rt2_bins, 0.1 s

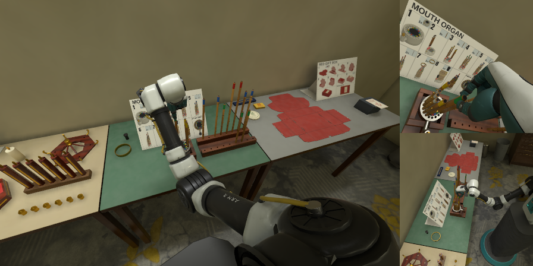R 592 -251 326, 4 -2 -100, 88 -47 4, 0, tips 16 36 124, 17 57 126, 7 45 63, -10 43 56, -22 41 51. Base. Head -32 44. Camera 62 -46 762, 61 -38 -70, -53 -85 0

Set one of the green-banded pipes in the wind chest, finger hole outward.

0 128 128 123 128 128 128 255 128 128 128 128 128 128 128 128 128 128 128 128 128 128 128 128 128 128 128 128
